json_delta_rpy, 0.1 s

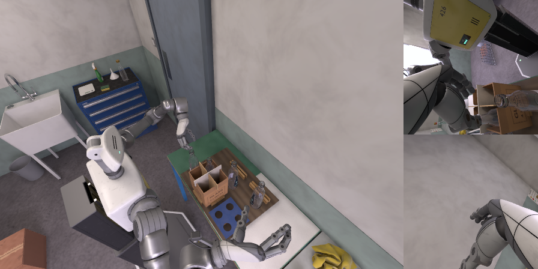R 341 -520 579, 98 21 1, 20 -94 27, 104, tips 9 -10 133, 25 112 135, 7 113 135, -11 113 131. L 445 32 344, 24 -48 -84, 90 43 1, 50, tips 13 -18 134, 25 -84 136, 6 -83 135, -12 -84 131. Base. Camera 126 -576 1135, 38 57 -73, 78 -62 -8

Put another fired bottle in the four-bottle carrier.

{"left": {"position": {"x": -0.9, "y": 1.6, "z": -8.6}, "rotation": {"roll": 0.0, "pitch": 0.2, "yaw": -0.3}}}
